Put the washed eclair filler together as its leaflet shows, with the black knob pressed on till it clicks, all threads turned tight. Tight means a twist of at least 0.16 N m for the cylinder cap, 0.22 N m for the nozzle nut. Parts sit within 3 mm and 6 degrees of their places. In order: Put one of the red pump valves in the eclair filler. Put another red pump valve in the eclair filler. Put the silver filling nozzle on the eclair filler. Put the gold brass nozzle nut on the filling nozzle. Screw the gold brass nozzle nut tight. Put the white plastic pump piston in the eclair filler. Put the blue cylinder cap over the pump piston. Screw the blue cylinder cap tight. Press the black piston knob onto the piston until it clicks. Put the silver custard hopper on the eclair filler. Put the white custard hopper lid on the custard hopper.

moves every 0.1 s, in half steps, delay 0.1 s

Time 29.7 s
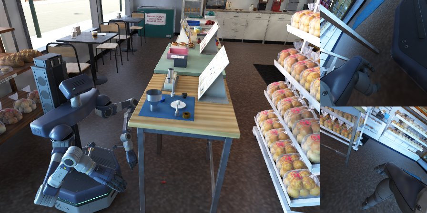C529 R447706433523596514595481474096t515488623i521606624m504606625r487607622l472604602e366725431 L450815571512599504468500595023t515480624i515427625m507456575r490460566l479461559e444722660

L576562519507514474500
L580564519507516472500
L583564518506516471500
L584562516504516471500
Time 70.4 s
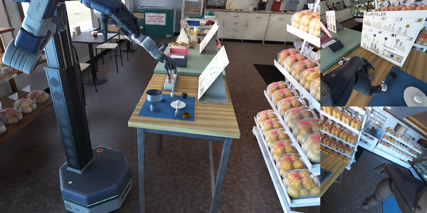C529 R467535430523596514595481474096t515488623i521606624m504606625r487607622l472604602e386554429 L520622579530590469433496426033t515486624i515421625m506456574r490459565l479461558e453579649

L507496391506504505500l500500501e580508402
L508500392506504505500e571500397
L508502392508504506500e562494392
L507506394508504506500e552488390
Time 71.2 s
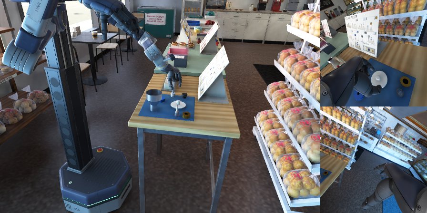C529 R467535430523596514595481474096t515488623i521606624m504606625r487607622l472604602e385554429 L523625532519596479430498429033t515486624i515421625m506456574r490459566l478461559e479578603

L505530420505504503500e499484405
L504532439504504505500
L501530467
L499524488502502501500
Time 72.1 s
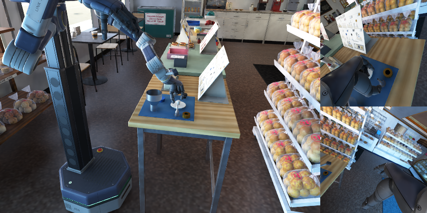C529 R467535430523596514595481474096t515488623i521606624m504606625r487607622l472604602e385554428 L525635514515598484428500431033t515486624i515421625m506456574r490459566l478461559e479574579

L499542502t500495500i500505500
L496558503t500495500i500505500
L498562504t500496500i500506500
L498560504499500497500t500496500i500506500
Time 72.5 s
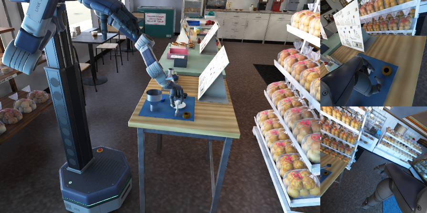C529 R467535430523596514595481474096t515488623i521606624m504606625r487607622l472604602e385554428 L525643514515598484428500431026t515482624i515425626m506456574r490459566l478461559e476577578

L499550502t500496500i500506500
L497534501t500496500i500506500
L499518502t499496500i500506500e497496487
L500506504t499496500i500506500
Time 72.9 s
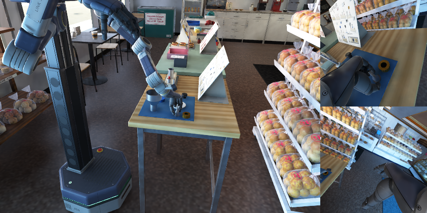C529 R467535430523596514595481474096t515488623i521606624m504606625r487607622l472604602e385554428 L524654514516597484428500431019t516478624i515432626m506456574r490459566l478461559e472580574

Lt500496500i501506500
L498498504t500495500i500506500
Lt500495500i500507500
Lt500495500i500505500
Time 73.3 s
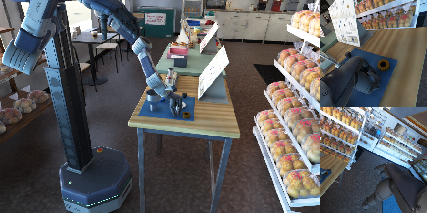C529 R467535430523596514595481474096t515488623i521606624m504606625r487607622l472604602e385554429 L525655514516597484428500431011t515473625i516438626m506456574r490459566l478461559e473579574

Lt500496499i501505498
Lt501492497i502510496m500500497r500500497l501500498
Lt501491497
Lt501489497i502510497m500500497r500500497l501500497
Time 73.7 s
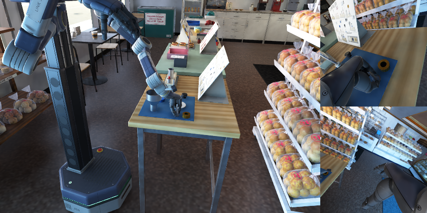C529 R467535430523596514595481474096t515488623i521606624m504606625r487607622l472604602e385554429 L525655514516597484428500431009t515472625i516440626m506456574r490459565l479461559e473579574

L498486504m500500497r500500497l501500497
L497472510m500500497
L496458521499500502500t501490498i501510497m500500497r500500497l500500498
L496450534499502502500m500500497r500500497l500500498
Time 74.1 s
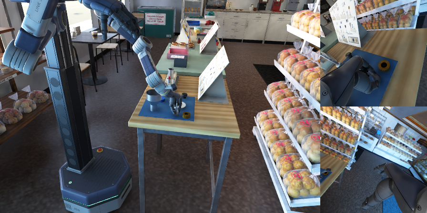C529 R467535430523596514595481474096t515488623i521606624m504606625r487607622l472604602e385554429 L524652515516597483428500431008t515472624i516441626m506456570r490460561l479461555e474579576

L496442552500504500500
L494438569m500500497r500499497l500499498e517500581
L493440580500504500500e513498588
L492442586500504500500m500500497e504498592
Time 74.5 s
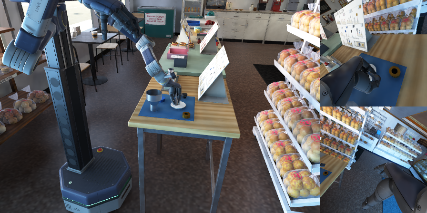C529 R467535430523596514595481474096t515488623i521606624m504606625r487607622l472604602e385554429 L524640525515597483427500432009t515472624i516441626m506456566r490460558l479460553e478579591

L490448589502504501500r500499499l500499499e496500590
L491452592502504501500e490498589
L491454592500504500500m500499499l500499499e483496590
L492456595500504500500m500499499r499499499e478492590
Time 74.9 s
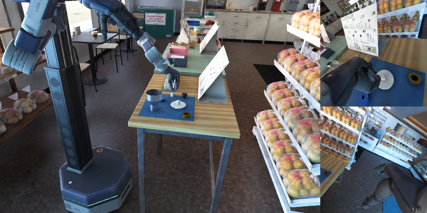C529 R467535430523596514595481474096t515488623i521606624m504606625r487607622l472604602e385554429 L522629544515597483424500435009t515472624i516441626m507456564r490458557l478459552e477579611

L491462597500504500500e472490589
L490466598502504501500e464488587
L490468598502504501500e456486585
L490472598500504500500e447482585
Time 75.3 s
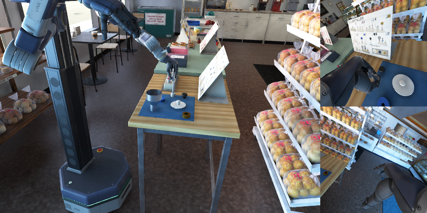C529 R467535430523596514595481474096t515488623i521606624m504606625r487607622l472604602e385554428 L520620564514597482422500437009t515472624i516441626m507455563r490457556l478459551e471577632

L491480601500504500500e439480583
L490486603500504500500e430480579
L491498601499504502500e422480572
L490510598e419480562
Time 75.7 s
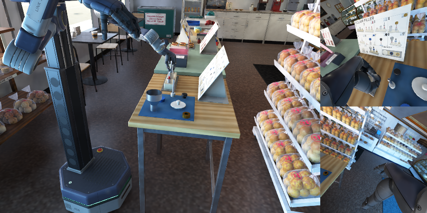C529 R467535430523596514595481474096t515488623i521606624m504606625r487607622l472604602e385554429 L519616586514597482420500440009t515472624i516441626m507455563r490457556l478459551e457574650

L489530587500502500500e424486547
L493546571501504498500e434494531
L495552545e457502514
L497548523500502500500
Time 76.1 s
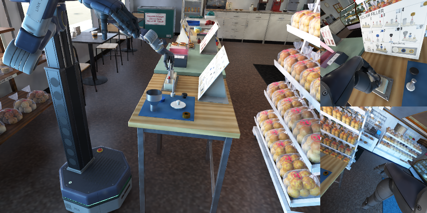C529 R467535431523596514595481474096t515488623i521606624m504606625r487607622l472604602e386554429 L517622605513597482419500442009t515472624i516441626m507455563r490457556l478459551e440570661

L497538510
L498524504
L497510501500500500500
hold
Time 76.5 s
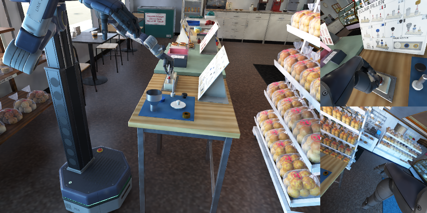C529 R467535430523596514595481474096t515488623i521606624m504606625r487607622l472604602e386554429 L517630608513597481418500443009t515472624i516441626m507455563r490457556l478459551e436572661

hold
hold
L504506502
L508514502
L506518501
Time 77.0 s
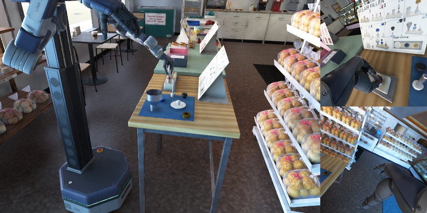C529 R467535430523596514595481474096t515488623i521606624m504606625r487607622l472604602e386554429 L517631608513597481418500443009t515472624i516441626m507455563r490457556l478459551e436573661

L502520501
L497520501
L496518503
L497510501
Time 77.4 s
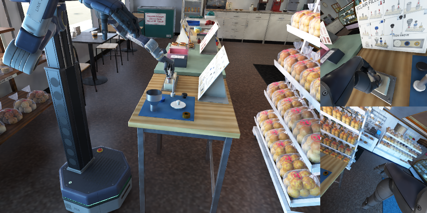C529 R467535430523596514595481474096t515488623i521606624m504606625r487607622l472604602e386554429 L518636608513597481418500443009t515472624i516441626m507455563r490457556l478459551e436575660

Lt502490498
hold
hold
L497500501500502500500t501495499i501505499
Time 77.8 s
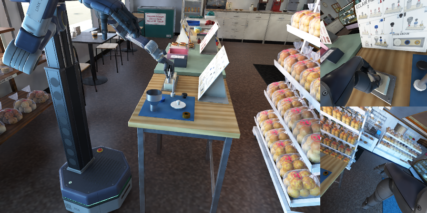C529 R467535430523596514595481474096t515488623i521606624m504606625r487607622l472604602e386554429 L518637608513597481418500443009t515472625i516441626m507455563r490457556l478459551e436575660

Lt499500500i500501500
Lt499502500i500499500
L499500502t499503500i499498500
L499500502500498500500t500504500i500496500
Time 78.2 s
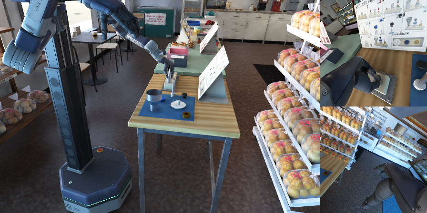C529 R467535430523596514595481474096t515488623i521606624m504606625r487607622l472604602e386554429 L518637608513597481418500443011t515474625i516439626m507455563r490457556l478459551e436575660

L499494502t500507499i500489499m500500502r500501502l500501501
L497476501i500490499m500499504r501503503l501503503e508488506
L497454501t500501500m500501505r500502506l501502505e510478512
L498432499i499498500m500500506r500501504e511472514
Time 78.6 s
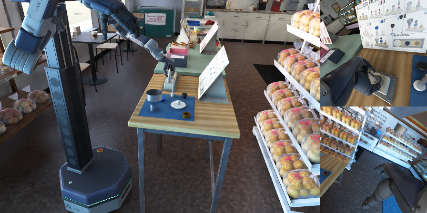C529 R467535430523596514595481474096t515488623i521606624m504606625r487607622l472604602e386554429 L518634608513597482418500443023t515480624i516429625m507455566r490460558l478461553e436574660

L498422499m500500505r500500503l500500502e513470514
L497430501m500501505r500500502l500500502e514472512
L499446502m500501504r500500502
L500470500r500500502
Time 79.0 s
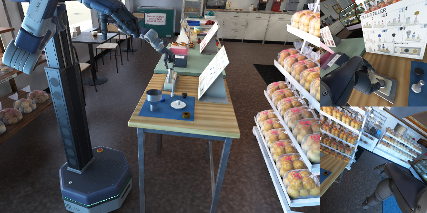C529 R467535430523596514595481474096t515488623i521606624m504606625r487607622l472604602e386554429 L518619608513597482418500443021t515478625i515428625m507456572r490460563l478461557e439568663

Lr500500502l501500502
Lr500500502
Lr500500502
Ll500500501
hold
Lt500501500i500498500m500500501
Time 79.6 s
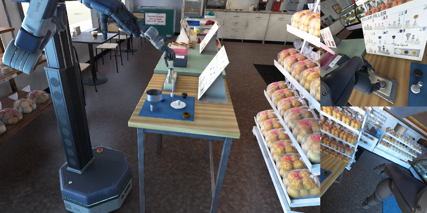C529 R467535430523596514595481474096t515488623i521606624m504606625r487607622l472604602e386554429 L518616608513597482418500443021t515478625i515428625m507456574r490460566l479461559e439567664

Lt500508501i501490502m499499510
Lt500520502i503479502m498486535
Lt500528499i507473499m498462547
Lt500526497i504479497m498443539
Li506486497m502451518
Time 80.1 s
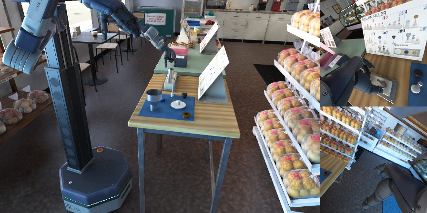C529 R467535430523596514595481474096t515488623i521606624m504606625r487607622l472604602e386554429 L518617608513597482418500443055t515496626i518408627m505445608r490460566l479461559e439567664

Lm502474502
Lm502489499
hold
hold
